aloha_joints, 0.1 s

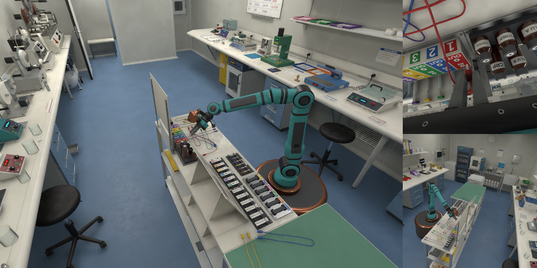R joints 27 1 107 37 34 -50, 752 -273 121, 73 0 -68, 1 100 1, 10. Camera 1104 881 981, -28 -76 -59, -94 35 -1
[0.476, 0.016, 1.863, 0.640, 0.594, -0.874, 0.09]

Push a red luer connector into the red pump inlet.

[0.505, 0.081, 1.875, 1.192, 0.530, -1.448, 0.00]
